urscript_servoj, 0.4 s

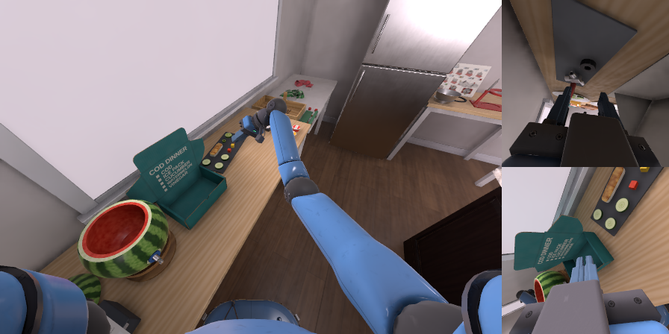R joints -11 60 59 44 -97 7, 715 71 268, 9 73 -68, 37 -66 -65, 4. L joints 99 41 66 -37 -82 -120, -152 850 101, -65 27 -71, -34 -94 -5, 50. Torso joints 645. Base. Camera 111 1 712, 70 0 -72, 0 -100 0
servoj([-0.1991, 1.0440, 1.0344, 0.7755, -1.6997, 0.1141]) # right
rq_move(243) # right
servoj([1.7217, 0.7168, 1.1579, -0.6537, -1.4319, -2.1013]) # left
rq_move(118) # left
set_torso([0.645])
set_base([0.000, 0.000, 0.0000])

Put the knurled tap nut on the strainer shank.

rq_move(236) # right
servoj([1.7389, 0.7203, 1.0267, -0.6310, -1.3327, -2.1181]) # left
set_base([0.000, 0.000, 0.0001])
